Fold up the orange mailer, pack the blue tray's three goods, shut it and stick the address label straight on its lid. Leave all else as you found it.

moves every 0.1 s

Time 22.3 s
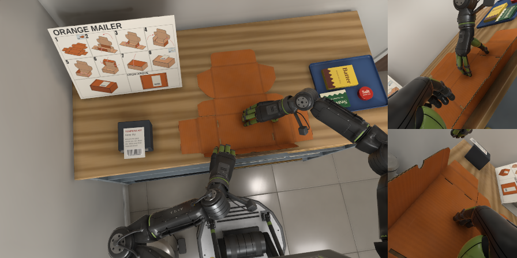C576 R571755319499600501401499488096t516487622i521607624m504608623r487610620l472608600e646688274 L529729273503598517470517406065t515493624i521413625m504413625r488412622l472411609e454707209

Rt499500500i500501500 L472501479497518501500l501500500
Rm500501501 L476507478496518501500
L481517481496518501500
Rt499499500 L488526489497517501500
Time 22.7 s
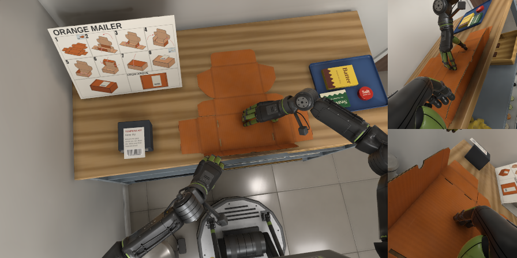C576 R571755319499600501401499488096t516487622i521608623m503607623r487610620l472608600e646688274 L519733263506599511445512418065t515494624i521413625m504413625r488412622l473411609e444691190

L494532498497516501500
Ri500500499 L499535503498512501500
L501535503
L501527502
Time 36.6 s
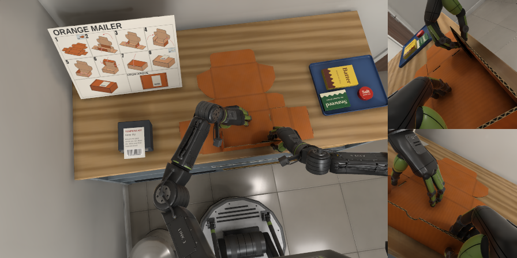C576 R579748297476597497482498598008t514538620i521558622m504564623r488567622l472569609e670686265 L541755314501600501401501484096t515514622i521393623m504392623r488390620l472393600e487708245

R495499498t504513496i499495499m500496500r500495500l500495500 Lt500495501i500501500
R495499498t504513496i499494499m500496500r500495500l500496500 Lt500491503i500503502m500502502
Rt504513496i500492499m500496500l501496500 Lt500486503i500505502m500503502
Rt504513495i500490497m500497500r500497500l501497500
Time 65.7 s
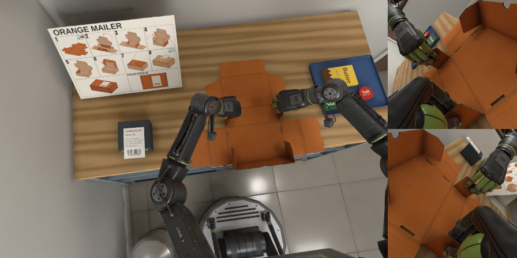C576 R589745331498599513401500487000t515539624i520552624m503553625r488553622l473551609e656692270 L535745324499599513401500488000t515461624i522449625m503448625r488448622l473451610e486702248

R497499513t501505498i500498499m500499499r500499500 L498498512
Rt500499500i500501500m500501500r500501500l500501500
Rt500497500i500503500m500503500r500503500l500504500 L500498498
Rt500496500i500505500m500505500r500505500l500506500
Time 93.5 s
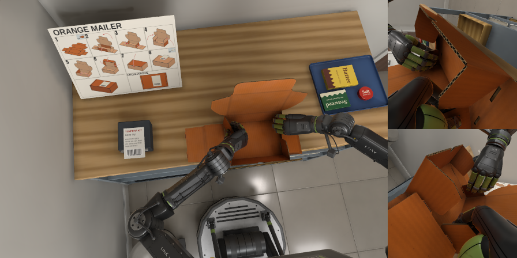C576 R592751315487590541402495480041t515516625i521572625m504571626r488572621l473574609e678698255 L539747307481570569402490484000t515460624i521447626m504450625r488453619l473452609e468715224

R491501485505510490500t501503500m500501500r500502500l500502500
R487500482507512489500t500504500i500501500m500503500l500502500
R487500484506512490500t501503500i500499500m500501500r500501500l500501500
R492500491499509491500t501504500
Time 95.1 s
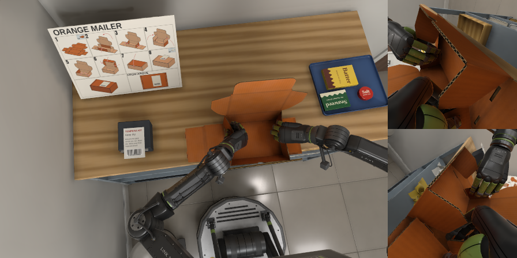C576 R590751308492591541401496489018t512530626i521563626m504562625r487559623l472558610e680696254 L539747307481570569402490484000t515460624i521447626m504450625r489453619l473452609e468715224

R505503502499495514500t503512499l500500499
R502504502500500503500t504512498r500498499
R499504501501504492500t506525492i499488496m501495498r501496499l500496499
R499503501501504493500t509538481i499479492m501490496r501494498e495492508
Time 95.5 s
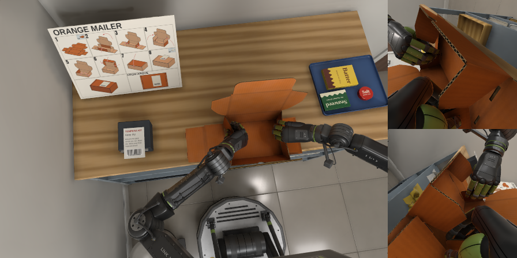C576 R590751308488590541401493487007t511539624i521562626m504561625r487559622l472559609e681696254 L539747307481570569402490484000t515460624i521447626m504450625r489453619l473452609e468715224

R501503500t511543472i498474488m501487494r501493497l500497499
R502501500500501500500t507534477i498475489l501498499
Rl501498499
Rt507531479
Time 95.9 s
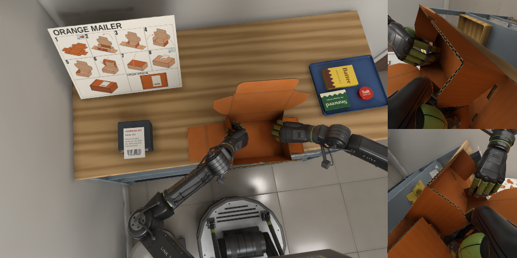C576 R590752308491591541401495489000t512553619i522549622m505562625r488558621l473557609e681695255 L539747307482570569402490485000t515460624i521448626m504449625r489452620l473452609e468715224

Rt508526483i498488494m500483493r501494498
Ri498489494
Rm501483492
R502499500i500488493r501493497
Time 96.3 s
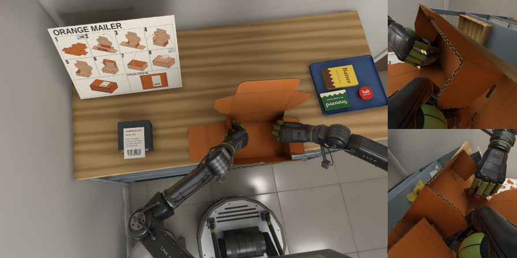C576 R590752308490591541401495488000t512553619i521548621m503561625r488558621l472557609e681695255 L539747307482570569402490485000t515460624i521448626m504449625r489452620l473452609e468715224

Rt506520488i499491495m501487494r500495498 Lt501462478r500507495
Rt501507497i499497499m499495499r500498499l500499500
Rt499499500i499502501m499501500r500501500l499501500
Rt499497500i499504501m499503500r500504500l499503500
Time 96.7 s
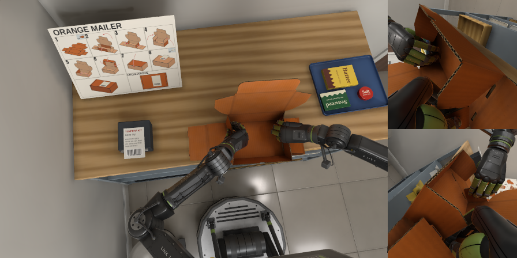C576 R590752308490591541401495488000t511551620i522548622m503562626r488559621l472557609e681695255 L539747307482570569402490485000t514460624i521448626m504449625r487452619l473452609e468715224

Rt500495500i499506500m500505499r500505500
Rt502480503i500512502m500509499r500510500l499510500
Rt504472505i500514504m501508500r500507500l499510501
Rt507468506i500513504m501501501r500503500l500508500
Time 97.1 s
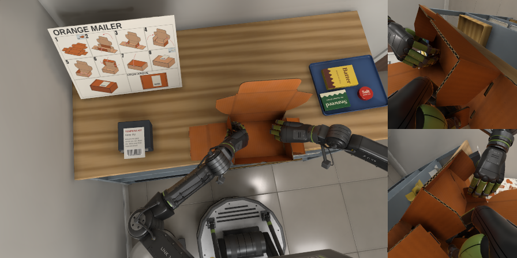C576 R590751308490590542401494489011t511539621i522559624m503572625r488568621l471567609e681695255 L540747307482570569402490485000t514461624i521449625m504449625r487451619l473452609e468715224

Rt507474504i499508502m501496501l501503500
Rt507479502 Lt503461478i497526484r502508496
Rt507483501
Rt501500500i500501500
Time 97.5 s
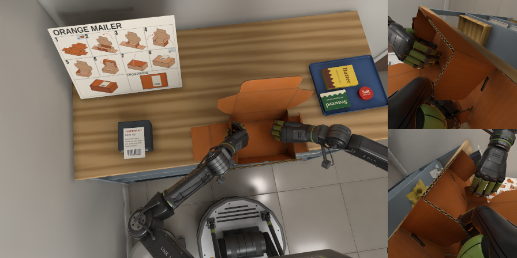C576 R590752308491591541401495489039t519513624i521567625m504568626r488568621l472570609e681695254 L540747307482570569402490485000t513461624i521450625m504449625r487451619l473452609e468715224

R499495498t497511500
R499481492t496513500
R501465487
R504459484500501500500 Lt504461477
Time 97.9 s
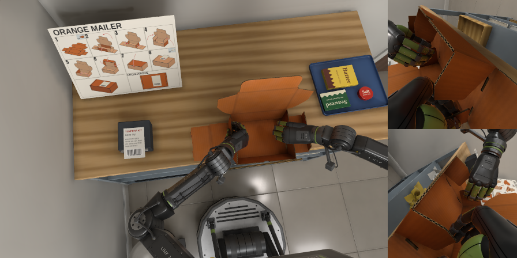C576 R591744305490590542401494489028t516525625i521567625m504568626r488568621l472570609e683692253 L540747307482570569402490485000t513461624i521450625m504449625r487451619l473452609e468715224

R507460483499503500500
R515463484498505500500
R523467485497506500500
R529472486497506500500
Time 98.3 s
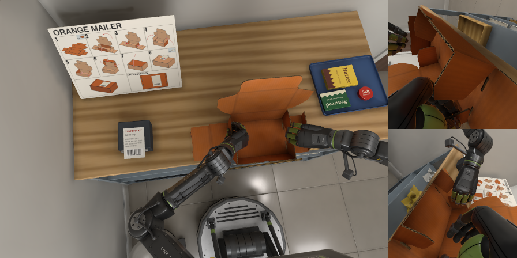C576 R598728299493591540400494496027t515526624i521567625m504568626r488568621l472570609e691685247 L540747307482570569402490485000t513461624i521450625m504449625r487451619l473452609e468715224

R532475487498507500500
R534476487498507500500
R531478488498506500500
R518487492498504500500 Lt505461478i497526485
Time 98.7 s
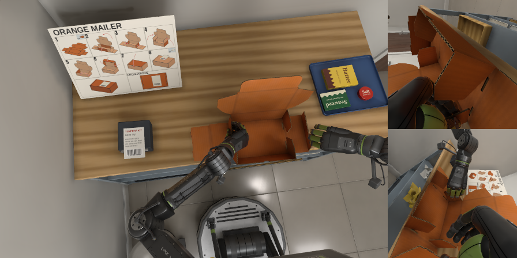C576 R612718294497592538400494507027t515526624i521567625m504568626r488568621l472570609e700679234 L540747307482570569402490485000t513461624i521450625m504449625r487451619l473452609e468715224

R505495497
hold
hold
R488503493499502507500t500498500i500502500m500502500r500502500l500502500 L499502500496500497500t504463479i497525486
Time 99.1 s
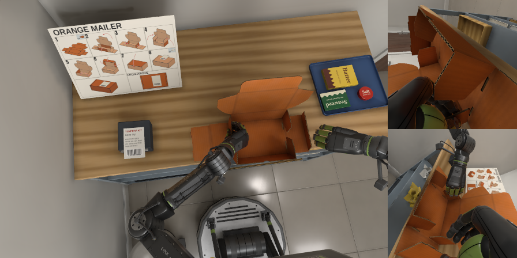C576 R614717293497593537401494508027t515526624i521567625m504568626r488568621l472570609e700678233 L540747307482570569402490485000t514461624i521450625m504449625r487451619l473452609e468715224

R476507487497505514500 L500503500492500494500t504466483i497523488m501503499r502507496
R472509485497506516500 L500503499490499494500t503469485i498521489m500501500
R473508486497506516500e501503498 L500504499490499494500t503471487i498520490r501505497
R479505489498505512500e501502499 L500505499491500495500t503473488i498519490m500501500r501504498
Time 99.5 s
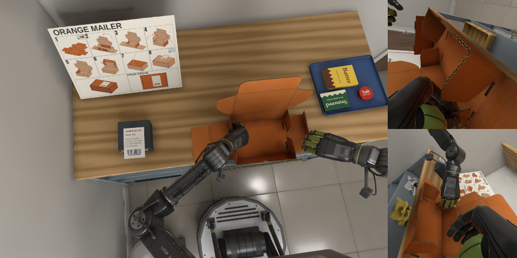C576 R602721287479592533405472517030t515524624i521569625m504569626r488569621l472571609e701680232 L541747307489578561401497486000t513462624i520450625m504449626r488451618l473452609e468713225

R486502492499503508500 L499504498494500497500t503474488
R489503493499502506500 L499505498495500497500t503475489i499519491r501503498
R490503494499501506500 L500505498495500497500i498518491m500501499
R489502494499501506500e497520499 L500504499495499497500
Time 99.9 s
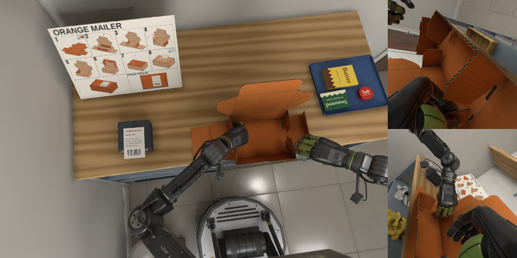C576 R597722284470590533410462521031t515524624i521569625m504570626r488570621l472571609e701682232 L541748307492582556401500486000t513462624i520449625m504448626r488450618l473451609e468713226

R489502493499502505500e496533496 L499504499495499498500t504476490r500502499
R490503493499502505500e492540494 L499504498
R492503495499502505500e492542490 L499504498498500499500i498517492
R492503496499502505500e491538490
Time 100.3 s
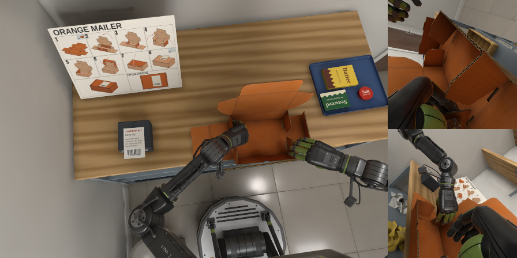C576 R592723282464588532414456524031t515524624i521569625m504570626r488570621l472571609e698699229 L542748307494584554401502486000t513462624i521449625m504448625r488450618l473451609e468712227

R492502495499502505500e490532491
R491502495499502505500e489531491 Lt506477491i500518491r500502499
R490503494499503506500e487532489 Li501519491m500501500
R483508492498504510500e479544481 Li500518491
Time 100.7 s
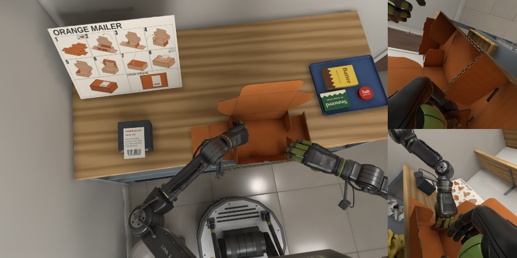C576 R588725280458585531419449528031t515524624i521569625m504570626r488570621l472571609e693713225 L542748307494584554401502486000t513462624i521449625m504448626r488450618l472450609e468712227

R477513490497505514500e470553472 Lt506476490i499517492l500502499
R476518492497506516500e464553464
R478522496497507516500e462546461
R480526499498505511500e464536467
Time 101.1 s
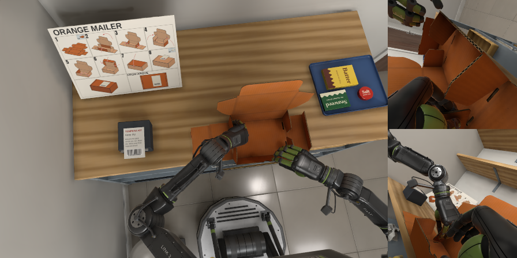C576 R578732277442575531435434538031t515524624i521569625m504570626r488570621l472571609e679735210 L542748307494584553401502486000t513461624i519449625m504448626r488450618l472451609e468712227

R483526502499503506500e467526477 Li500518491r501501500
R489515507500501503500e475518490
R496503511e481511500
R499498513e484508505
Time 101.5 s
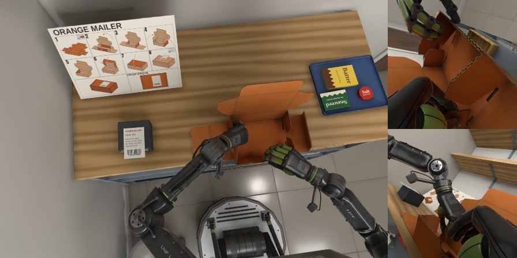C576 R573739279438572532440430540031t516524624i521569625m504570626r488570621l472571609e667743204 L542748307494584554401502486000t513462624i521449625m504448626r488449618l472451609e468712227

R499497514e489505509 L499504498500500500500
R498497513t499501500 L499507497507500501500
R499497512 L499509496513499502500t507477490i499517492m500501499
R499498507t499502500 L499510496516499502500
